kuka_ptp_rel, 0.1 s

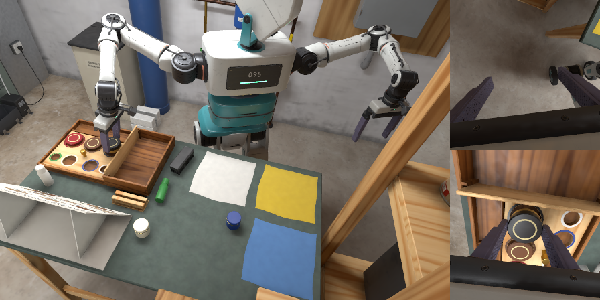R joints 70 134 -84 132 -94 79 -64, 130 -549 65, -8 -15 -99, 90 -45 0, 67. L joints 12 106 -7 113 106 -89 21, 341 452 152, 0 0 -100, 0 -100 0, 128. Torso joints 344. Base. Camera 996 -343 898, -66 20 -73, 22 97 7

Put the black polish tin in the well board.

R: PTP_REL {A1 -0.06, A2 -0.02, A3 -0.30, A4 -0.04, A5 -0.20, A6 -0.28, A7 0.01}
R: GRIP(62.5)
